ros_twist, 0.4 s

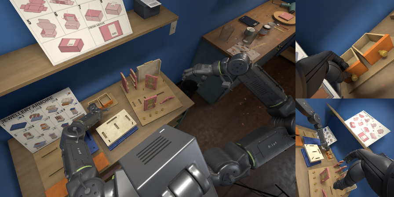R 438 -256 534, 12 18 -98, 55 81 21, 66, tips 12 0 105, 20 79 105, 6 79 105, -8 34 56, -18 33 50. L 658 300 54, 19 8 -98, -89 -40 -21, 3, tips 12 -30 104, 21 -44 106, 5 -46 105, -8 -34 50, -17 -32 45. Base. Camera 69 63 1069, 51 -15 -85, -23 -97 4

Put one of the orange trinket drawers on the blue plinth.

right_twist: {linear: {x: 0.000, y: 0.000, z: 0.000}, angular: {x: 0.00, y: 0.00, z: 0.00}}
right_gripper: {position: 0.066}
right_thumb: {thumb_x: 0.000, thumb_y: 0.000, thumb_z: 0.000}
right_index: {index_x: 0.000, index_y: 0.000, index_z: 0.000}
right_middle: {middle_x: 0.000, middle_y: 0.000, middle_z: 0.000}
right_ring: {ring_x: 0.000, ring_y: 0.000, ring_z: 0.000}
right_little: {little_x: 0.000, little_y: 0.000, little_z: 0.000}
left_twist: {linear: {x: -0.023, y: 0.002, z: 0.071}, angular: {x: 0.00, y: -0.01, z: -0.03}}
left_gripper: {position: 0.000}
left_thumb: {thumb_x: 0.000, thumb_y: 0.000, thumb_z: 0.000}
left_index: {index_x: 0.000, index_y: 0.000, index_z: 0.000}
left_middle: {middle_x: 0.000, middle_y: 0.000, middle_z: 0.000}
left_ring: {ring_x: 0.000, ring_y: 0.000, ring_z: 0.000}
left_little: {little_x: 0.000, little_y: 0.000, little_z: 0.000}
cmd_vel: {linear: {x: 0.000, y: 0.000}, angular: {z: 0.000}}
